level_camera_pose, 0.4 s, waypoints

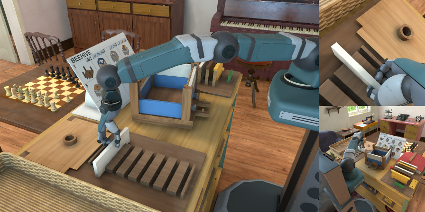R -128 545 633, 53 81 -24, -75 58 31, 3, tips 20 60 115, 23 77 95, 5 80 101. Base. Camera 611, 0 53 85, 100 0 0
R468636408553581476425558531003t500500500i500500500m500500500 B500500500

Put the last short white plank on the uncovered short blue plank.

R468627409553581475425558532000t503514489i500498500m500497501
